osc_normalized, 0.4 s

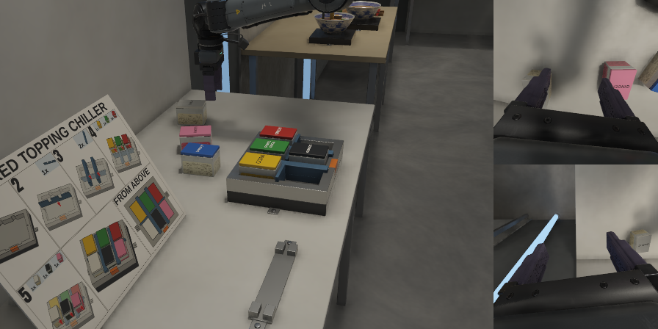R 255 -194 296, 0 0 -100, 0 100 0, 94. L 340 150 134, 0 0 -100, 2 100 0, 78. Base. Camera 58 1447 594, 13 -87 -47, -99 -14 -2

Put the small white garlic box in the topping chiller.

[0.000, 0.000, 0.000, 0.000, 0.000, 0.000, -1.00, 0.410, -0.392, -0.084, 0.013, -0.005, 0.061, -0.65, 0.000, 0.000, 0.000]
